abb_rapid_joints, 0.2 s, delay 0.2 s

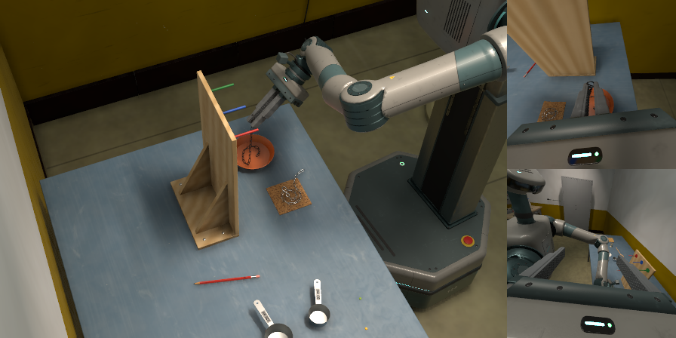R joints 40 61 34 132 -38 85 5, 296 -286 1458, 21 93 -29, 97 -22 -3, 128. L joints 79 -7 -113 96 -150 92 118, 611 -148 957, 76 3 -65, 4 -100 0, 11. Torso joints 828. Camera 1243 996 2472, -29 -53 -80, -88 48 0
T_ROB_R: MoveAbsJ [40.3,60.6,34.4,131.7,-38.2,85.3,5.1], vmax, fine, tool0;
T_ROB_R: g_MoveTo 128.0;
T_ROB_L: MoveAbsJ [78.7,-7.3,-113.1,96.2,-150.0,91.9,118.4], vmax, fine, tool0;
T_ROB_L: g_MoveTo 11.2;
Set_torso [828.2];

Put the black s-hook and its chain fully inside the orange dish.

T_ROB_R: MoveAbsJ [40.2,60.4,34.6,131.8,-38.2,85.4,5.1], vmax, fine, tool0;
T_ROB_L: MoveAbsJ [70.3,-9.3,-119.4,87.1,-157.2,86.4,121.3], vmax, fine, tool0;
T_ROB_L: g_MoveTo 9.1;
